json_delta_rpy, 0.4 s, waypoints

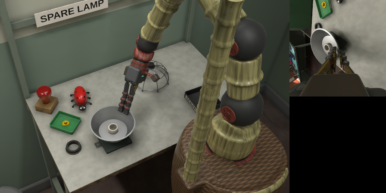R 391 230 106, -30 45 -84, 44 -71 -54, 8. Camera -504 625 1241, 60 -32 -74, -43 -90 4

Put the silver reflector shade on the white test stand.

{"arm": {"position": {"x": -0.9, "y": 0.6, "z": -0.7}, "rotation": {"roll": -0.5, "pitch": -0.4, "yaw": 0.0}, "grip": 0.18}}
